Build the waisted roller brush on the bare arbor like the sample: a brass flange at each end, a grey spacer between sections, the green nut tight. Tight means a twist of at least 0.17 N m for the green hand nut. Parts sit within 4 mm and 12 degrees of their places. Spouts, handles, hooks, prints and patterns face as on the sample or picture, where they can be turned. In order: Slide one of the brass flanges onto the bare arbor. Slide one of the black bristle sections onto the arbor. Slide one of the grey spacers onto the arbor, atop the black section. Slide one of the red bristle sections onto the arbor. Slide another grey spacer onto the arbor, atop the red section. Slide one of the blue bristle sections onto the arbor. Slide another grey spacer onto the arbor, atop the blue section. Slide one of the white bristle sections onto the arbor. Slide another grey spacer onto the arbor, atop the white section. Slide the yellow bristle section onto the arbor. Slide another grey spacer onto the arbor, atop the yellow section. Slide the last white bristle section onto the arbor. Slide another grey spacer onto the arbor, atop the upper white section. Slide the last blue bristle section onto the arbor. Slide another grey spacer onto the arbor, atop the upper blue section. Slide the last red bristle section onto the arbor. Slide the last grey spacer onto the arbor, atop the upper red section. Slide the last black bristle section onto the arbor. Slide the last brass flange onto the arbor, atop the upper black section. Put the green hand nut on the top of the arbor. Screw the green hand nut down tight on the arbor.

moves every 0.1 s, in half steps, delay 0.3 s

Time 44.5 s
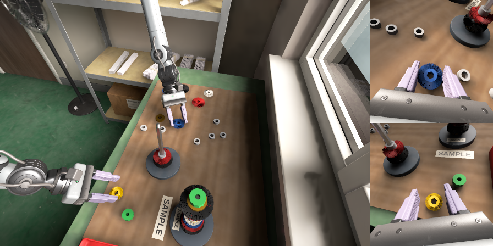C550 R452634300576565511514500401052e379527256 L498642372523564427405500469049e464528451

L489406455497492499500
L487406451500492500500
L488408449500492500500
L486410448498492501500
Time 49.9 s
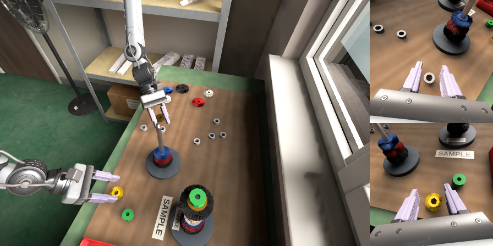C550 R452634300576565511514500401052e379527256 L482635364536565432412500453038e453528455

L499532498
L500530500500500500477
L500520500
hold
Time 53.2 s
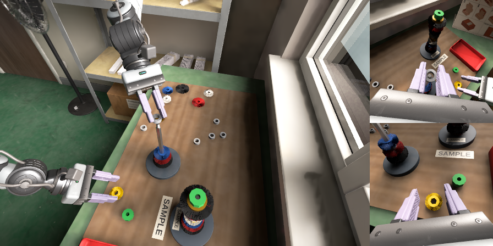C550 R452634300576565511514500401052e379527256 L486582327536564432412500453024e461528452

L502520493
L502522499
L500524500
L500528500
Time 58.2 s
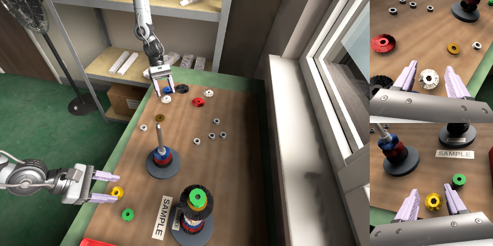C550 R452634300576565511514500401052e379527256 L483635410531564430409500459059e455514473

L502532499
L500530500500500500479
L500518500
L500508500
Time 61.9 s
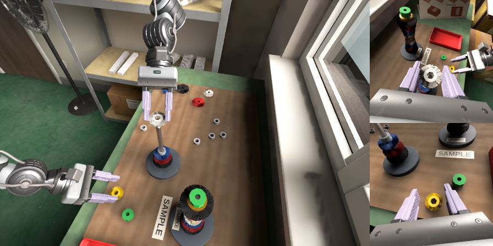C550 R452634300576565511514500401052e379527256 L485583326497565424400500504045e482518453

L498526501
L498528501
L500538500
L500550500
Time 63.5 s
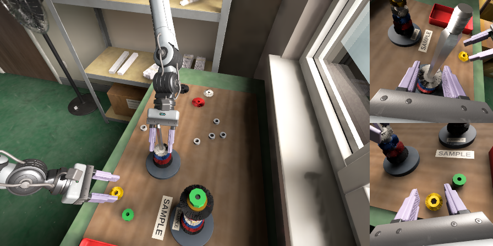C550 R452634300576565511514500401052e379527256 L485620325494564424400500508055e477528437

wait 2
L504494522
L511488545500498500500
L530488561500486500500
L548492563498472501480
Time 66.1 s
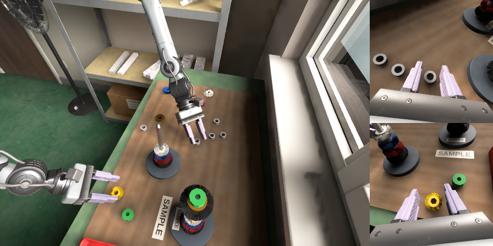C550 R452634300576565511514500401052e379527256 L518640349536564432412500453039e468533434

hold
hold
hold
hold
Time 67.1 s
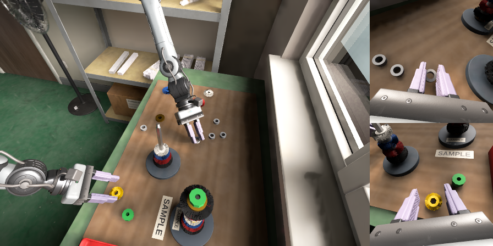C550 R452634300576565511514500401052e379527256 L517637349536564432412500453024e468533436

L463408472
L460408470
L458408469
L458410469
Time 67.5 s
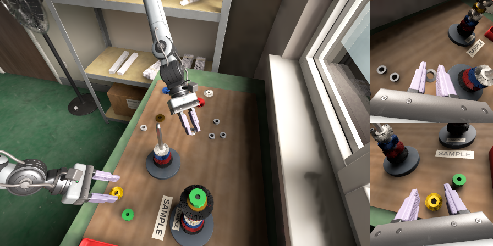C550 R452634300576565511514500401052e379527256 L511618344536565433412500453024e466528449

L457412467
L454418464
L449430464
L449448462
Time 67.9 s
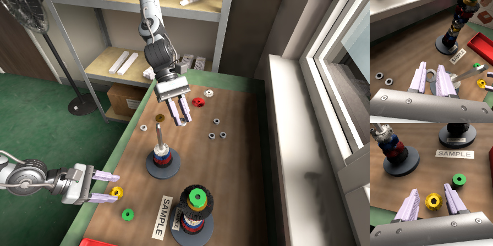C550 R452634300576565511514500401052e379527256 L502597338536564432412500453024e466525456

L456478466
L466506475
L482510486e482514486
L494506496
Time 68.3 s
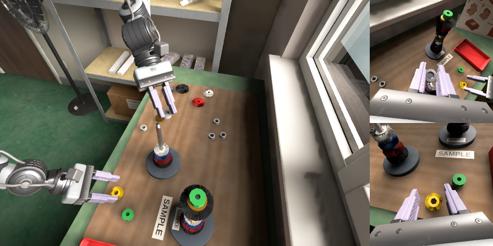C550 R452634300576565511514500401052e379527256 L491582330536564432412500453024e463526455

hold
L501500502
hold
hold
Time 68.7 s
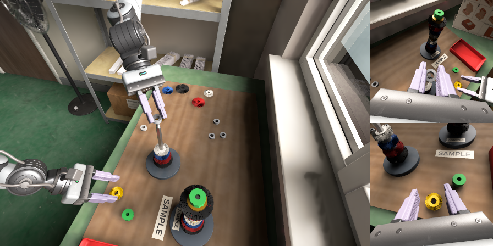C550 R452634300576565511514500401052e379528256 L486583326536564432412500453024e460529452

L502506495
L503514492
L502518493
L499522498
L500524500
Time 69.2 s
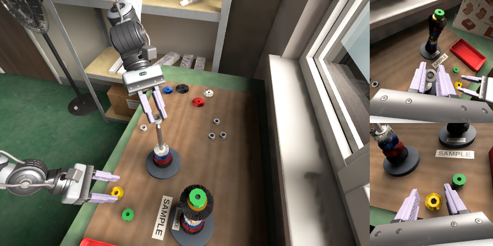C550 R452634300576565511514500401052e379527256 L486583326536564432412500453024e460529451

L500530500
L500544500
R500502500 L500560500
R500514500 L500576500
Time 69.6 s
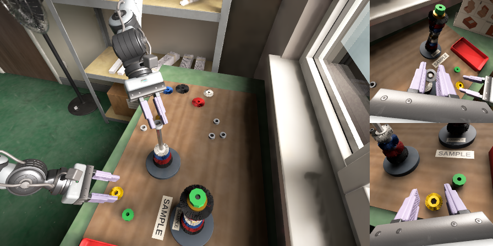C550 R452634300576565511514500401052e379528256 L487588326536564432412500453024e459530450

R500528500 L500588500
R500534500 L500586500
R500530500502500499480 L498574501502500499514
R500520500 L501546502
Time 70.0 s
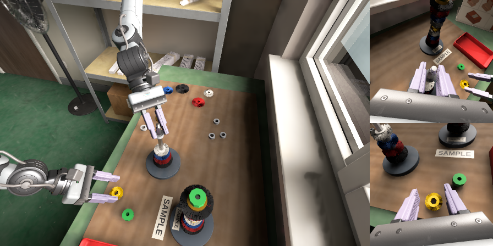C550 R452636300576565511514500401052e379528257 L487601325536564432412500453024e458532446

L500518500500500500500
R500502500 L501506502
R500502500
hold
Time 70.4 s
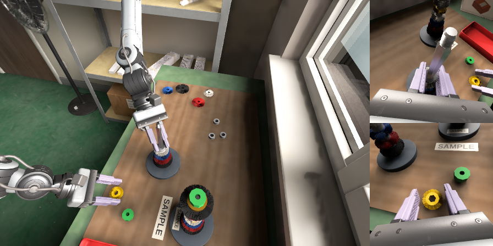C550 R452642300576564511514501401052e381531262 L487616325536564432412500453025e456535439

hold
R500502500498500501490
hold
hold
R501480502 L489490515
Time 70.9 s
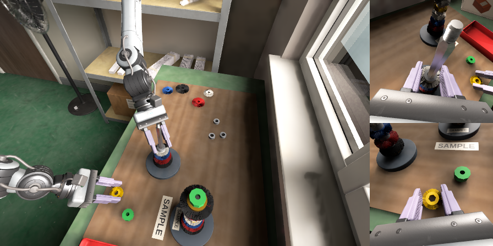C550 R452642301576564511514501401040e381531262 L487617326536564432412500453038e456535439

R507456506500498500500 L475484534
R517432515500496500500 L454494552
R528416521499492498500 L443504563
R534410527499490498500 L440520571e464484546
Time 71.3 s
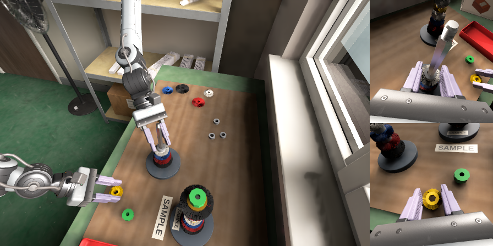C550 R453639301576564511514500401040e381531261 L485616328536564432412500453038e456535441

R538410532502490499500 L446532575
R542412535502490499500e520474462 L453540577
R546414536500490500500 L460544578
R547414537500490500500 L463550575
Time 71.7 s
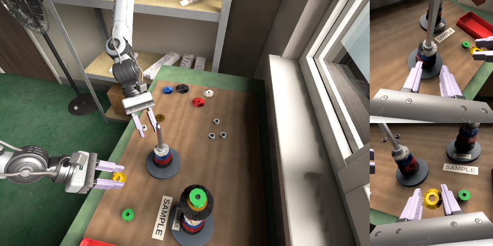C550 R459621306575564515520500402040e380524250 L473618342536564432412500453038e451531451

R547416537500490500500 L469552570
R549418537500490500500 L482546552
R553422542502490499500 L493536533
R554428545502490499500 L499520513
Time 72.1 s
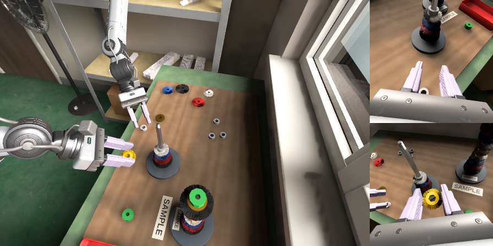C550 R468602314574564521527500404040e384519243 L464628359536564432412500453038e445528457

R555440547500492500500
R550466540
R540492530500498500500
R519502516
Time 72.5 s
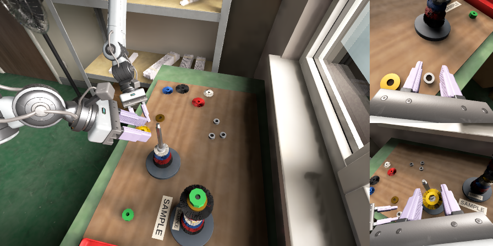C550 R480585323572564526534500406040e391517241 L463635365536564432412500453038e443529457

hold
hold
hold
R505508502500504500500
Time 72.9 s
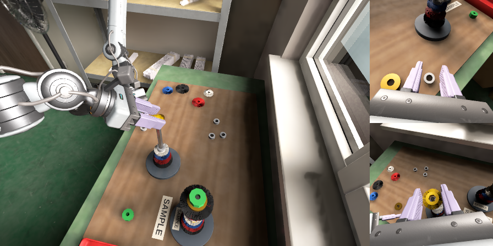C550 R487583329572564527536500407040e397520244 L463634365536564432412500453038e443529457

R509516505500506500500
R504520505
R501522502500502500500
R499524498
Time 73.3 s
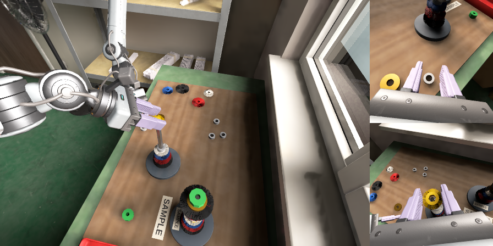C550 R488584329572564526534500406040e398521245 L463635365536564432412500453038e443529457

R500528500
R500542500
R500556500 L500504500
R500570500 L500516500
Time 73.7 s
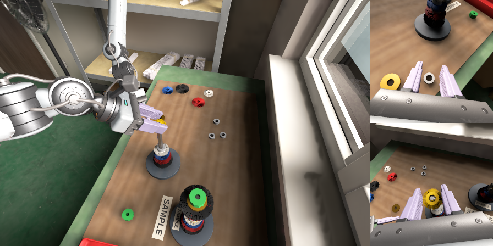C550 R488589329572564525532500405040e398523248 L463634365536564432412500453038e443529457

R500578500 L501526497
R500576500 L502530499
R500566500500500500514 L500530500500500500478
R500542500 L500520500
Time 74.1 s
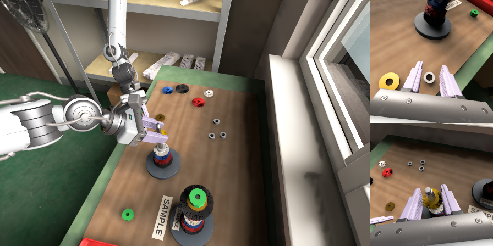C550 R488602329572564525533500405040e399526252 L463637365536564432412500453038e443530456

R500518500 L499508498
R500504500 L501504502
hold
hold
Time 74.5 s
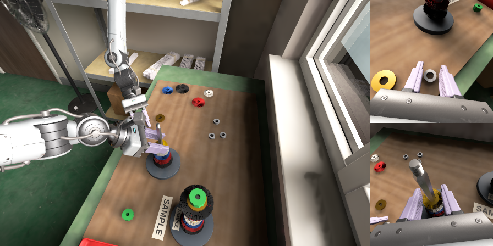C550 R488614329573564525532500405044e400530258 L463642365536564432412500453028e442532451

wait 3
R477496492500502500500 L502480499
R457494483499504503500 L504456494
R444494477498514507500 L510434481500504500500
R447492474496526512491 L519418471500508500500
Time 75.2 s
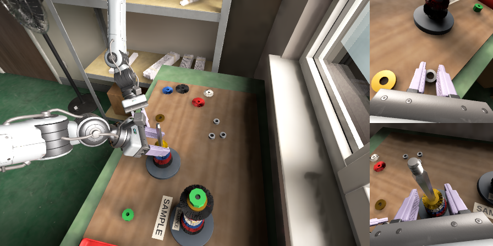C550 R488614329572564525532500405054e400530258 L463642365536564432412500453025e442532451

R454494475498530516500 L526410462500508500500
R464496475498532516500 L526412457500508500500
R467498472498532516500 L528414450498508501500
R470500473498532518500 L530416450498510501500
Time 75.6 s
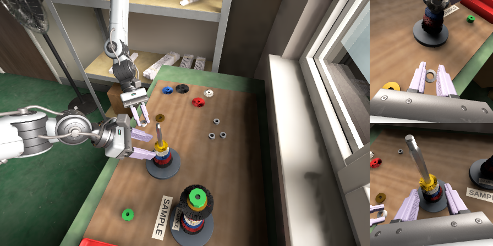C550 R477613324571569516522500402054e392529256 L465629361534565432410500456025e447527459

R471500470500534517500 L532418449500510500500
R477500468500534517500 L533420448500508500500
R480502465502532516500 L532422444500508500500
R483502462502532516500 L535424441500510500500
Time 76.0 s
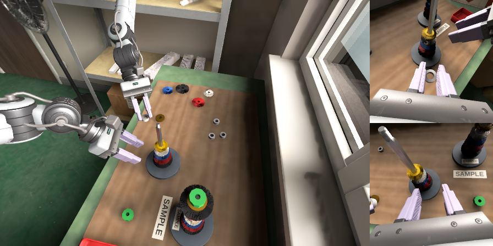C550 R469612319563577499498500400045e387530258 L471609351529565429408500461025e455523463

R486504458504532516500 L539430440500508500500
R491506461506532515500 L539440440500508500500
R493510460507532517500 L531462447
R495510461507532517500 L524482458
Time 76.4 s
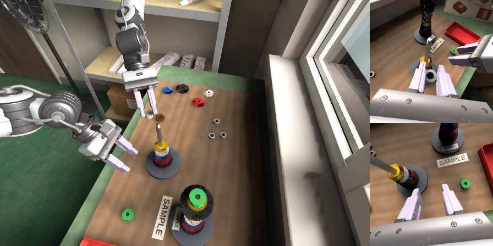C550 R464613311551585486473500404045e384530259 L478592339525565428405500468025e463522462

R498512462508532516500 L513494478498500501500
R498514462510532513500
R499516464510532513500
R501518465511530513500
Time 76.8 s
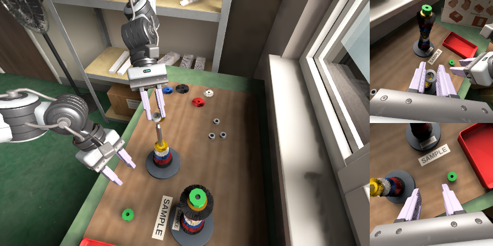C550 R463614302536591480450500413045e380530261 L485583327522565427404500471025e470524455

R502520467513530512500
R500522468511532513500
R501524470513532510500
R502526471514532509500
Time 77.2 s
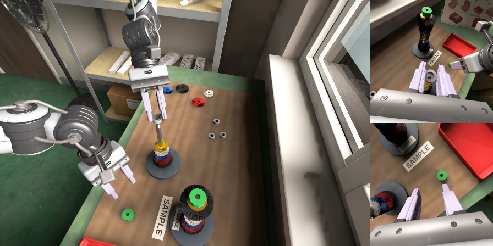C550 R463618294522596480431501427045e374533270 L486583327522564427404500471025e470524454

R499532475514532509500
R501532480514532508500
R500536485514532508500
R500538489513530506500
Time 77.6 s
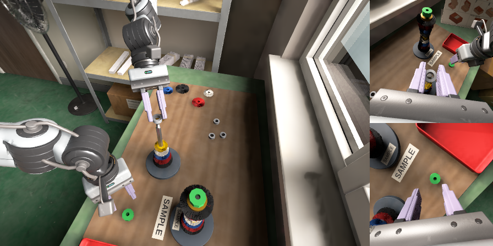C550 R462623288509599487416501446045e373537285 L486583327522564427404500471025e470524454

R500540496510522505500
R499538498507514502500
R500524500504508500500
hold
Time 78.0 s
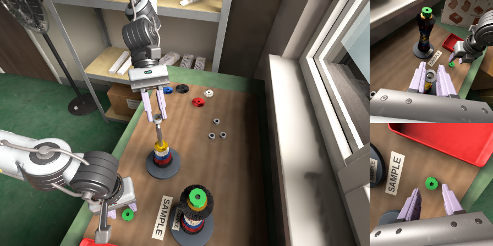C550 R462631284501600497405500468045e379540297 L486583327522564427404500471025e470524454

hold
hold
L502508493
L502514488
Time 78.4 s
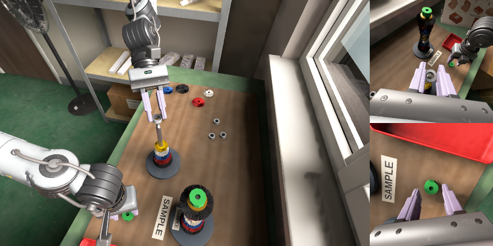C550 R462637284500600501403500475045e383540299 L486583327522564427404500471025e470524454

L501518491
L499522498
L499526503
L498530501
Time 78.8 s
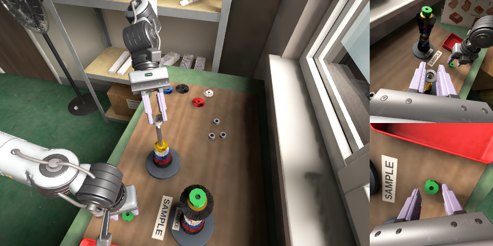C550 R462637284500600500403500475045e383540299 L486584325522564427404500471025e470525453

L500538500
L500548500
L500562500e482516481
L500570500
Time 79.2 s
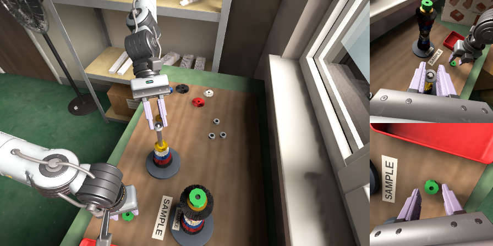C550 R462637284500600500403500475045e383540299 L486590325522564427404500471025e469526451

L500568500
L500560500502500499513
L500538500
L499516503500500500500
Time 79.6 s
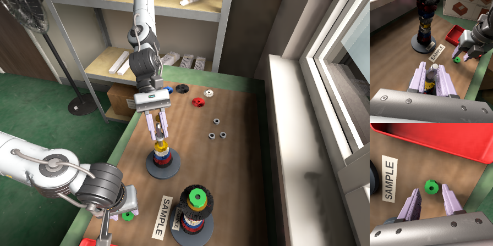C550 R462637284500600500403500475045e383540299 L486603325522564427404500471025e466529447

hold
L500502500
hold
hold
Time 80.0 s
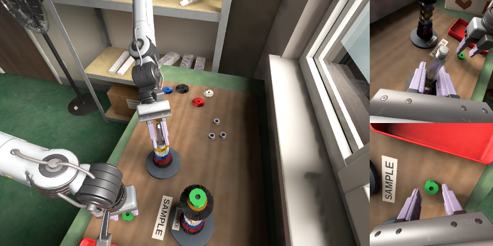C550 R462637284500600500403500475045e383540299 L486611325522564427404500471030e465531444

hold
hold
L495494521
L493488548500500500521
L504490576500498500500
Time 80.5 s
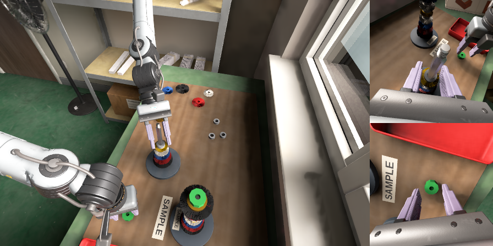C550 R462637284500600500403500475045e383540299 L486612325522564427404500471038e465531443

L522494590500494500500
L537502595500490500500
L547510593500486500500
L553516591500484500500
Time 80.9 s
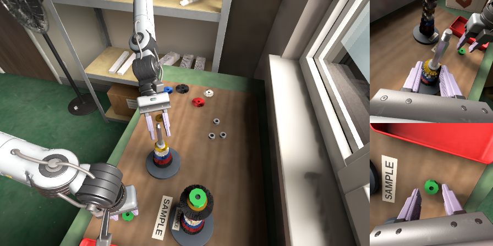C550 R462637284500600501403500475045e383540299 L486610334523564427404500471038e465527452

L555518590499482498500
L555520590499482498500
L554520588500482500500
L554522588500482500500
